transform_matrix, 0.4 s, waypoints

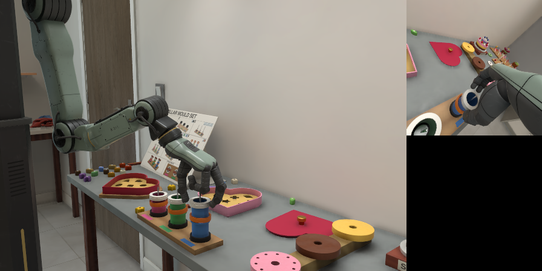R 165 -521 927, 0 0 -100, 30 -95 0, 61, tips 20 16 149, 31 95 150, 8 96 150, -13 48 80. Base. Camera -574 -1113 1262, 78 61 -17, 62 -79 -1
matrix: 0.954 0.300 0.003 0.165 0.300 -0.954 -0.004 -0.521 0.002 0.005 -1.000 0.927; gripper: 0.061; thumb: 0.020 0.016 0.149; index: 0.031 0.095 0.150; middle: 0.008 0.096 0.150; ring: -0.013 0.048 0.080
base: 0.000 0.000 0.000

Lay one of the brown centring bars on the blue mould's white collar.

matrix: 0.954 0.300 0.003 0.165 0.300 -0.954 -0.004 -0.521 0.002 0.005 -1.000 0.948; thumb: 0.020 0.015 0.148; index: 0.031 0.096 0.150; middle: 0.008 0.095 0.150
